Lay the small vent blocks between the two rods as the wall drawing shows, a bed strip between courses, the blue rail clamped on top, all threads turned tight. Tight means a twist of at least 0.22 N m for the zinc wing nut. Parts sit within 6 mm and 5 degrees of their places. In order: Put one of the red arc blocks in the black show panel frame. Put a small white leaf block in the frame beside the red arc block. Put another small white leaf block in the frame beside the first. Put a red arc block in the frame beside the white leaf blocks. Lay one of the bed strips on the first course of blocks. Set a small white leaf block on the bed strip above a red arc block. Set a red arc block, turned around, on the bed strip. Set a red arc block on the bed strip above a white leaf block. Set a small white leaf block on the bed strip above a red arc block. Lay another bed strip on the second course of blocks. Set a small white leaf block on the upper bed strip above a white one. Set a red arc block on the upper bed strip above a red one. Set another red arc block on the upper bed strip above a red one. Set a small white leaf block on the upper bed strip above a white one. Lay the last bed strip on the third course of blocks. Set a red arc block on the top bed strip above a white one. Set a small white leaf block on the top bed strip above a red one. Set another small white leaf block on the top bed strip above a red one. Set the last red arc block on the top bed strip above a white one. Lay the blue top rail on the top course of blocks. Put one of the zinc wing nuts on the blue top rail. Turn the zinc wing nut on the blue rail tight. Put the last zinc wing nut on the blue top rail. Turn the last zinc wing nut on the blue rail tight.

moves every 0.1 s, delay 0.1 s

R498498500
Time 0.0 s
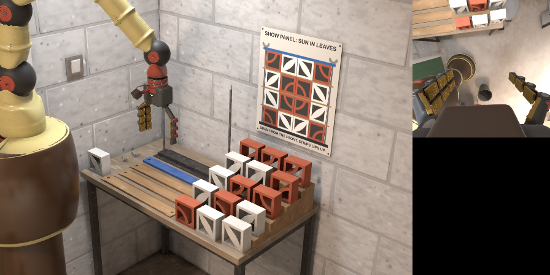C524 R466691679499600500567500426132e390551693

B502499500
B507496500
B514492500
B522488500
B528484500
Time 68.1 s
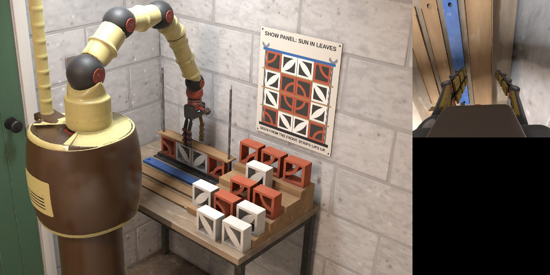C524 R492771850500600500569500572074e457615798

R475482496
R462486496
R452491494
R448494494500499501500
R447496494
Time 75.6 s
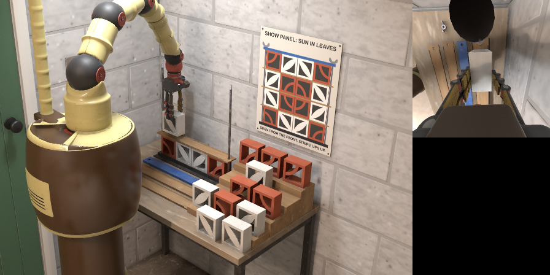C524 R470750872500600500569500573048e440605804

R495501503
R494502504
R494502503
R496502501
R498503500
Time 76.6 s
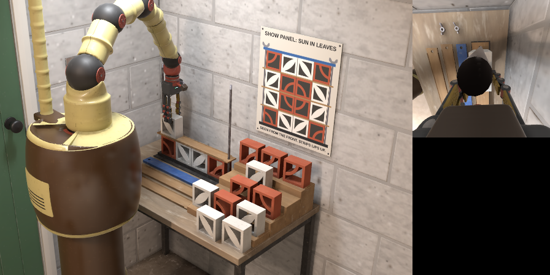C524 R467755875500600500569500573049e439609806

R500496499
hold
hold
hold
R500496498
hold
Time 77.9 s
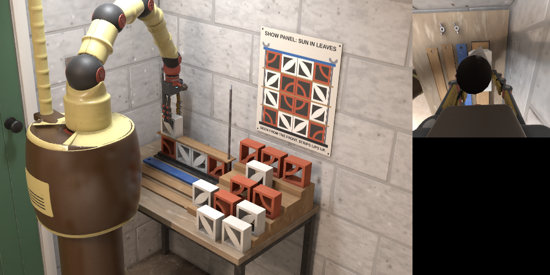C524 R467754875500600500569500573061e439609806

hold
R499497499
R499491498
R500484498
R501477497
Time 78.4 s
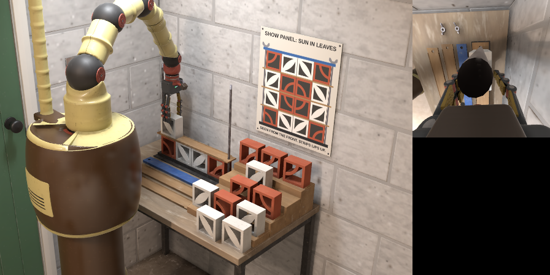C524 R467752875500600500569500573066e439607805

R503472493501500500503
R509472481
R516475468
R522481458499500500500
R525486453
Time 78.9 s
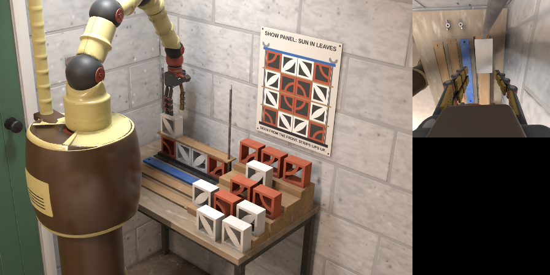C524 R473740863500600501569499573069e441594796

R526491450499499500500
R526492450
R526494450
R527494450
R528496450
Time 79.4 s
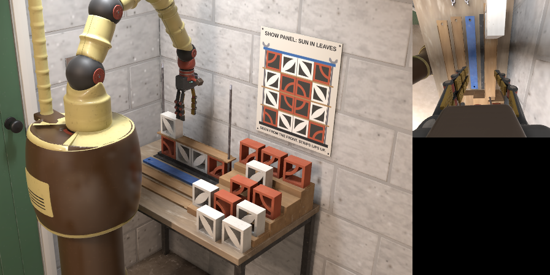C524 R487737837500600501568500573069e449585782

R528496450
R528497450499499500500
R530496451
R531496452
R532496453
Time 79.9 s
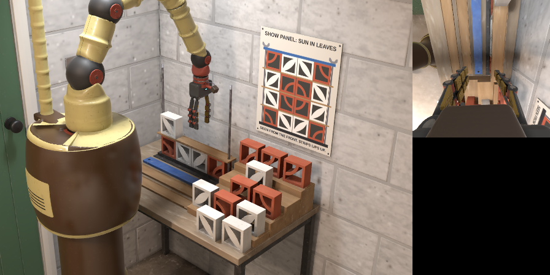C524 R502735812500600501567500574069e458580768

R535497455
R538497458
R543497463
R547496468
R550497475
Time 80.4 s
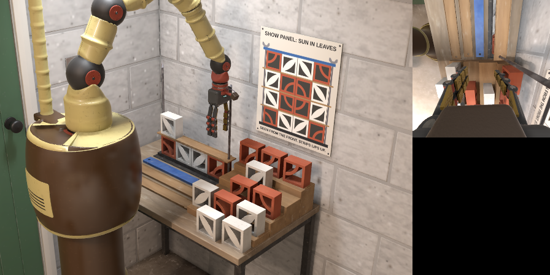C524 R523734791499600501567500574069e469581756

R553497481
R554498487500501499500
R555498491
R555500494499502499500
R555501496
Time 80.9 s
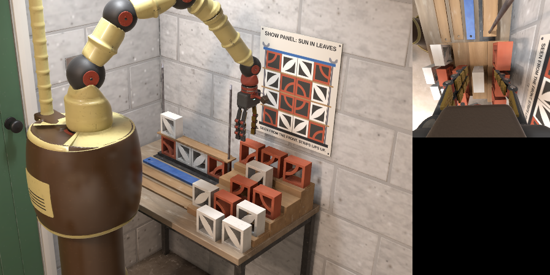C524 R552734784499600500569501573069e483592752

R552504498500502499500
R548507498
R538512499
R527515499500501499500
R513515501
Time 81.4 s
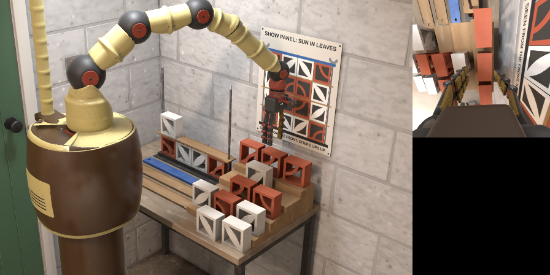C524 R575740783498600500570501571069e496609751

R504512501
R499506501
R498501500
hold
hold
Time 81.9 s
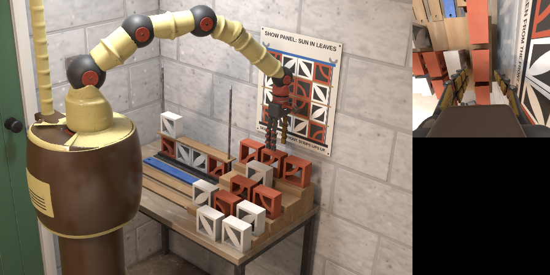C524 R577744783499600500570501571069e497612751

hold
hold
R497498501
R496498502
hold
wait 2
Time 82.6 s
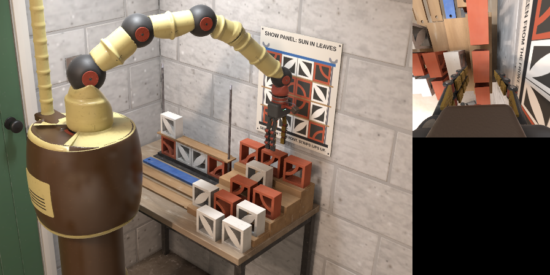C524 R576744784499600500571500571069e497612752

R499504499
R499512499500500499500
R499520499
R499523500
R499519500
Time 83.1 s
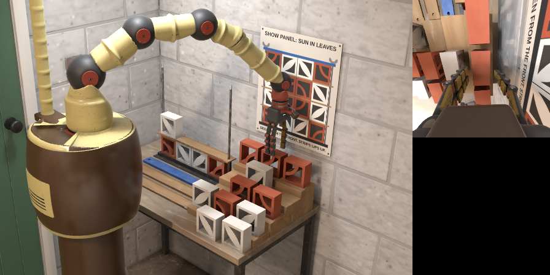C524 R576752784500600500570500571069e499618752

R498513500501500499469
R498505500
R498500499500500500500
hold
hold
